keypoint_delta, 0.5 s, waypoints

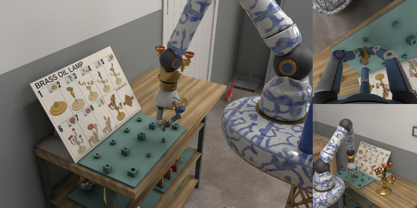R 36 629 956, -6 100 1, -100 -6 0, 8, tips 0 -11 144, 12 7 145, -10 7 145. Base. Camera 712, 1 49 87, 100 -1 0

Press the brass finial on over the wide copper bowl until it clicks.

R541419569482506533403467530t500537468i456475444m543475444 B500500500
